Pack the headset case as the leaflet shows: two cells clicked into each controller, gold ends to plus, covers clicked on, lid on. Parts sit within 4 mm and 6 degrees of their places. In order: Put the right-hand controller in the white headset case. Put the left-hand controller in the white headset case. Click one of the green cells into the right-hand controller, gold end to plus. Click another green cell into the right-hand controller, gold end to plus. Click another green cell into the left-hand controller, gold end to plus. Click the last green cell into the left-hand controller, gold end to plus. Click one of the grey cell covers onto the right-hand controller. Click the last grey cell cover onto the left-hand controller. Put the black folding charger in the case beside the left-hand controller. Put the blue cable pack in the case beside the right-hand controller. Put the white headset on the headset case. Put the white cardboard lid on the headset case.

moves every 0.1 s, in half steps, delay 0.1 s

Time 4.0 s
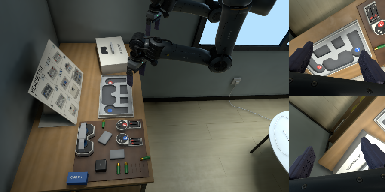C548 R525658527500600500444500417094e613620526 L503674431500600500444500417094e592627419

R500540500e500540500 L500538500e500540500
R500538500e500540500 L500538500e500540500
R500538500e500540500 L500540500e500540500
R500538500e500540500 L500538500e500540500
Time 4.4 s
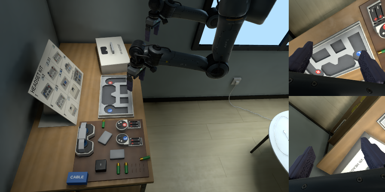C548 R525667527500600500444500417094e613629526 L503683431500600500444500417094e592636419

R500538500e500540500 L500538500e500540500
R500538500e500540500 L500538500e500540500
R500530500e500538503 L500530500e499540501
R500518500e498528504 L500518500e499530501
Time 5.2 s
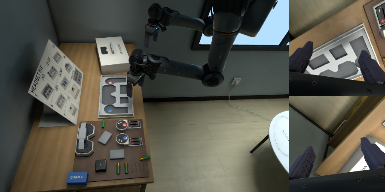C548 R525677527500600500444500417094e613639527 L503693431500600500444500417094e592646419

hold
L493502483500492500477
L482506462500482500500
L469510432500468500500
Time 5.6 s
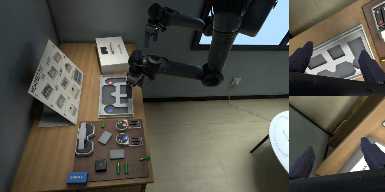C548 R525677527500600500444500417094e613639527 L501694427500600500450500414094e591647420

L458514401500454500500
L450520384500446500500
L449526379499444501500
L453534390499448501500
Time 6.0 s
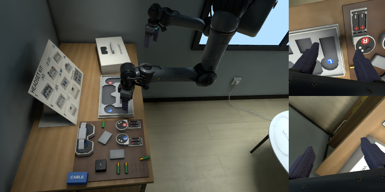C548 R525677527500600500444500417094e613639527 L491698403500600501487501401071e580647419

L460542407497454500500
L474540440497470500500
L488532471499488501500
L496522490499496501500
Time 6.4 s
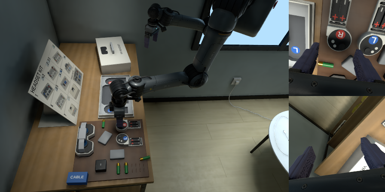C548 R525677527500600500444500417094e613639527 L484707389500600500510500401071e571647416

L500512497
hold
L500500500500500500500
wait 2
L500512500
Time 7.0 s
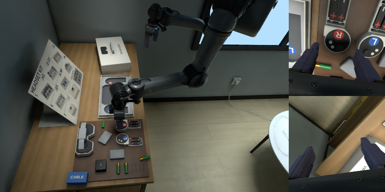C548 R525677527500600500444500417094e613639527 L484708389500600500511500401071e570647416

L501524501500498500500
L501534501
L501542501
L500534500
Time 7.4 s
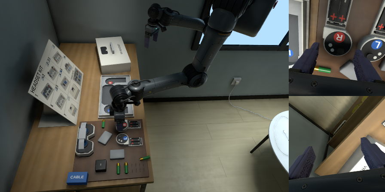C548 R525677527500600500444500417094e613639527 L485714389500600500512500401071e570647416

L499520499500500500460
L499508499500502500460
L500502500500502500460
L501502501500500500460
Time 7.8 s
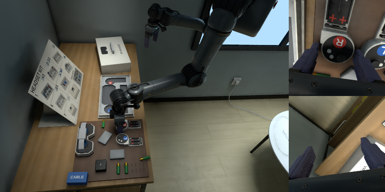C548 R525677527500600500444500417094e613639527 L484718389500600500511500401061e569647416

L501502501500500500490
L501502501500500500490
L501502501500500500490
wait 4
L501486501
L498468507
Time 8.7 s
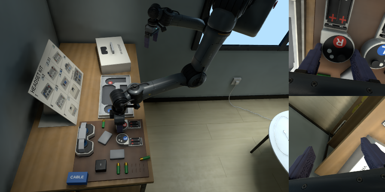C548 R525677527500600500444500417094e613639527 L485718389500600500511500401059e570647416

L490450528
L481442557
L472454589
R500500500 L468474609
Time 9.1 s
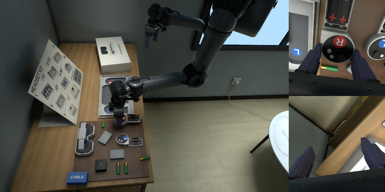C548 R525677527500600500444500417094e613639527 L482707398500600500511500401059e570647417

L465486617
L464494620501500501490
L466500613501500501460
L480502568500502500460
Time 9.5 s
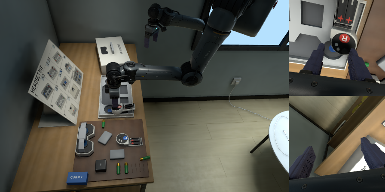C548 R525677527500600500444500417094e613639527 L474704424500600500511500401049e563646420

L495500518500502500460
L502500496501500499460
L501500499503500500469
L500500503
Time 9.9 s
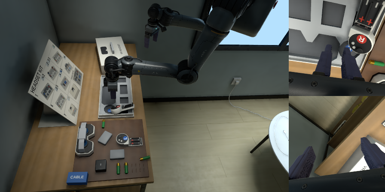C548 R525677527500600500444500417094e613639527 L473705429500600500510500401009e562645421

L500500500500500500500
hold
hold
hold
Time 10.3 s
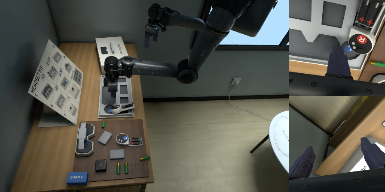C548 R525677527500600500444500417094e613639527 L472704430500600500510500401000e562645421

L500502497495492497540
L501502492488482492540
L500504484478468487540
L501506477467456484540
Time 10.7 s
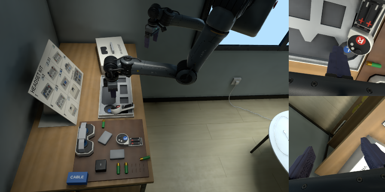C548 R525677527500600500444500417094e613639527 L473705429505600494520493402007e557644416

L500506473457446485540
L500506470453444486540
L502504472454448490500
L501502477458458495500
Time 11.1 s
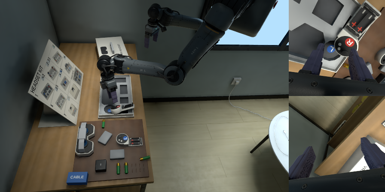C548 R525677527500600500444500417094e613639527 L473707422524591467553459426065e540637413

L501502483469472498500
L499500490482484500500
L502500496492492499500
L501500499496496498500
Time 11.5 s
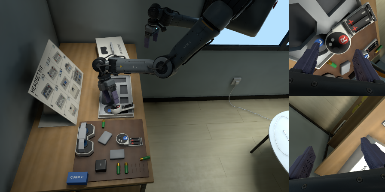C548 R525677527500600500444500417094e613639527 L473707419533583454565445448069e534634415

hold
L499500501
hold
hold
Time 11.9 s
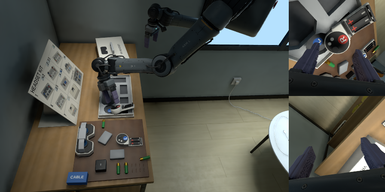C548 R525677527500600500444500417094e613639527 L473707419534582453565444449069e533633416

L503510495500498503500
L509520489
L514530482
L514536480
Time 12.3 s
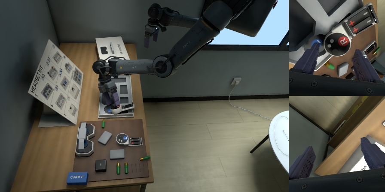C548 R525677527500600500444500417094e613639527 L475711417533582454567445450069e535634416

L511530485
L508518491500500500460
L504508496500500500460
L501502499500502500460
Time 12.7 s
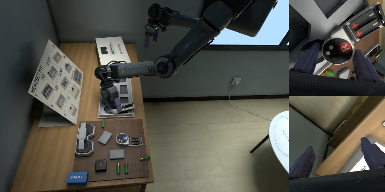C548 R525677527500600500444500417094e613639527 L477715414533582454567445450069e536635416

hold
L499500499501500499460
L499500499501500499490
L500500500500500500490
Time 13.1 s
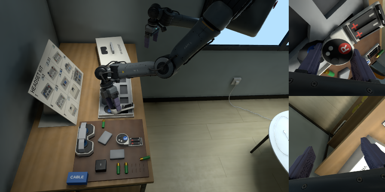C548 R525677527500600500444500417094e613639527 L477715414533582454566445449058e536635416

L500500500499500501490
hold
hold
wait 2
L500484500
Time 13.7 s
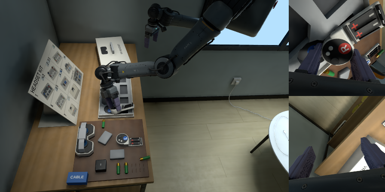C548 R525677527500600500444500417094e613639527 L477715414533582454566445449058e536635416

L500470503
L495464512507500505500
L491466532516498509500
L484476560529498520500
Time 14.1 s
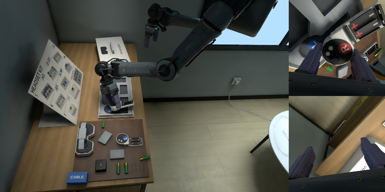C548 R525677527500600500444500417094e613639527 L475708418529586459569451446058e539636412

L478484584539498529500
L475488592543498531500
L473488590541498531500
L473488590533498525500
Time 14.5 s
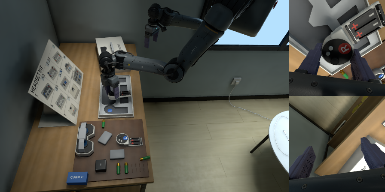C548 R525677527500600500444500417094e613639527 L470705437508599489577487437058e550642421

L476492596522500515500
L472494610511500509500
L470498617504500504500
L474506606
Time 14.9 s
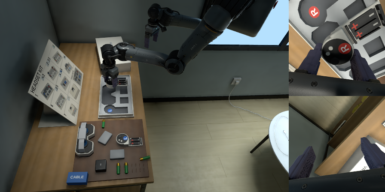C548 R525677527500600500444500417094e613639527 L464704461500600499578499437058e547639435

L481512587
L490516555
L494516527
L498510510
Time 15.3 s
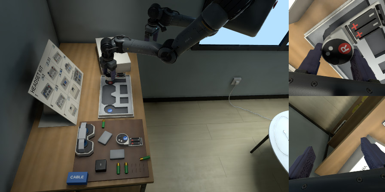C548 R525677527500600500444500417094e613639527 L461708474500600499578500437058e541634445

L500504503
L500502500
hold
L499500499
hold
